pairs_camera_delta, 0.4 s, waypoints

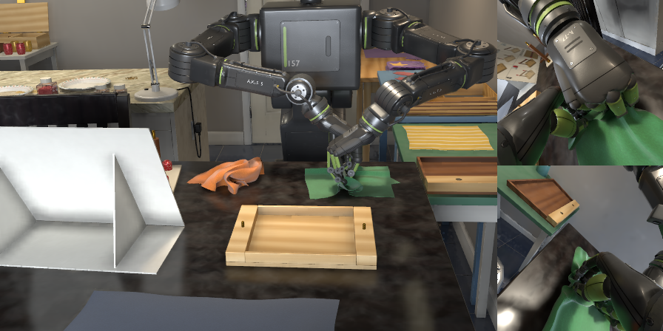R 238 1 1518, 4 97 26, 99 -1 -13, 0, tips 17 43 124, 23 56 124, 5 51 125, -11 42 56, -22 42 51. L 225 31 1442, 5 94 34, 99 0 -14, 0, tips 17 -40 124, 24 -53 126, 6 -48 124, -10 -43 56, -22 -42 51. Base. Camera 1482, -4 -94 -35

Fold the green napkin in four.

R: position x=+0 y=+1 z=+1 rotation rx=+0.1 ry=+0.0 rz=+0.0 grip=+37 thumb thumb_x=-2 thumb_y=-25 thumb_z=+0 index index_x=+1 index_y=+19 index_z=+2 middle middle_x=+1 middle_y=+22 middle_z=+0 ring ring_x=+1 ring_y=-2 ring_z=+7 little little_x=+1 little_y=-2 little_z=+7 | L: position x=+0 y=+0 z=+0 rotation rx=-0.1 ry=+0.0 rz=+0.0 grip=+38 thumb thumb_x=-3 thumb_y=+22 thumb_z=+1 index index_x=+0 index_y=-21 index_z=+0 middle middle_x=+1 middle_y=-27 middle_z=+2 ring ring_x=+0 ring_y=+3 ring_z=+10 little little_x=+1 little_y=+2 little_z=+8 | base forward=+0 left=+0 turn_left=+0.0
